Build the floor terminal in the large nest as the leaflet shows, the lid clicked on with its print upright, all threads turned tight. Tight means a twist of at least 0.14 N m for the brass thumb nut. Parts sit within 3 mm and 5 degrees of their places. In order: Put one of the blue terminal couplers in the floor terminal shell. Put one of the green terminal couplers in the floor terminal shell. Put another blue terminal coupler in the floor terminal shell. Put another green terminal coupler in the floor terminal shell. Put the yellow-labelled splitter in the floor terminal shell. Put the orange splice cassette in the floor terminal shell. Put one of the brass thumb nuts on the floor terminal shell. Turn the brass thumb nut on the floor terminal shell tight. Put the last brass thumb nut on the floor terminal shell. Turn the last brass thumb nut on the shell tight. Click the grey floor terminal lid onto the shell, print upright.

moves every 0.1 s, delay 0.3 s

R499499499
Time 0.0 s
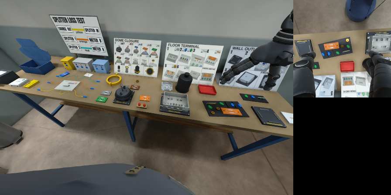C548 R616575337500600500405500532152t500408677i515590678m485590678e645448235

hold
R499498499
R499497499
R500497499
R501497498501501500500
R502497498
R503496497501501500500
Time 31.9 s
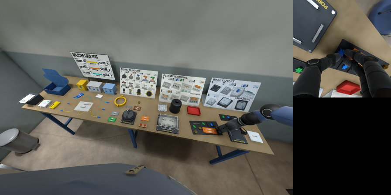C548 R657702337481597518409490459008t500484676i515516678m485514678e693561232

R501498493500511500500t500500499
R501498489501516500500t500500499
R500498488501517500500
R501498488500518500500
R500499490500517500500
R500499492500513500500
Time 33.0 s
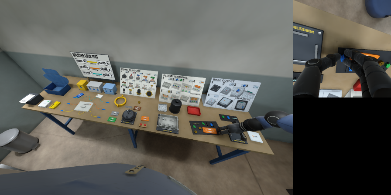C548 R659702331489597524401490498008t500484676i515515678m485514678e694563221

hold
hold
R498499499
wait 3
Rt500492500i500507500m500508500
hold
Ri500506500
hold
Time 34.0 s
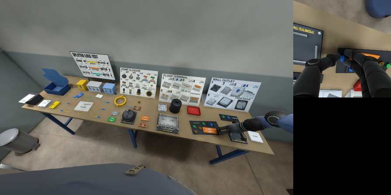C548 R659701330489597524401490498009t500484676i515515678m485515678e694562221

hold
hold
R499490499500497500500t500502500i500498500m500498500
R499482501500494500500t500504499i500497499m500497499
R497483506500490500500t500502500i500498500m500498500
R496489511500485500500t500505499i500496499m500496499
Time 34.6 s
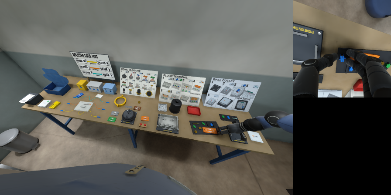C548 R659701330489597524401490498024t500476676i515522678m485522678e694562221

R495494513500483500500t500499501i500501501m500501501
R496497512500485500500t500499501i500501501m500501501e498497521
R497498507500491500500
hold
hold
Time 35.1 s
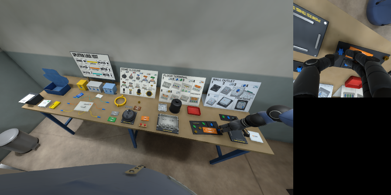C548 R658695334484597521403490477016t500480676i515519677m485519677e694560224

hold
hold
hold
hold
hold
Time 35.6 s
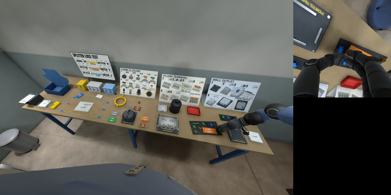C548 R657696336483596520406489469019t500479677i515520678m485520678e694560227

hold
R499506500500499499500
R499513501500498499500
R499514501
R499510500
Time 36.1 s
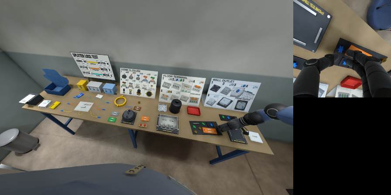C548 R657697336483597520406490469019t500479677i515520678m485520678e694560227

R499504499500500500500
hold
hold
hold
Rt500505500i500495500m500495500
